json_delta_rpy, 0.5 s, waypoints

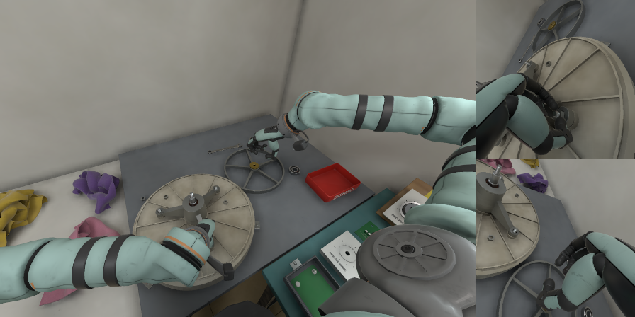R 432 -325 191, 0 0 -100, 82 57 0, 13, tips 14 22 91, 14 57 91, 5 37 62. L 319 -98 67, -1 1 -100, -82 57 1, 6, tips 14 -25 90, 15 -51 92, 6 -36 57. Base. Head -30 38. Camera 114 -47 561, 62 -39 -68, -49 -87 4

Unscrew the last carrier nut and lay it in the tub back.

{"right": {"position": {"x": 0.3, "y": 1.0, "z": 0.2}, "rotation": {"roll": -0.1, "pitch": 0.0, "yaw": 0.0}, "thumb": {"thumb_x": -0.1, "thumb_y": 0.1, "thumb_z": 0.0}, "index": {"index_x": -0.4, "index_y": 0.1, "index_z": 0.0}, "middle": {"middle_x": -0.1, "middle_y": 0.1, "middle_z": 0.2}}, "left": {"position": {"x": 0.5, "y": -1.5, "z": -0.7}, "rotation": {"roll": 0.0, "pitch": -0.2, "yaw": -63.7}, "grip": 0.13, "thumb": {"thumb_x": 0.0, "thumb_y": 2.0, "thumb_z": 1.0}, "index": {"index_x": -1.0, "index_y": -5.0, "index_z": 0.0}, "middle": {"middle_x": 0.0, "middle_y": 0.0, "middle_z": 3.0}}, "head": {"pan": -0.1, "tilt": 0.0}}
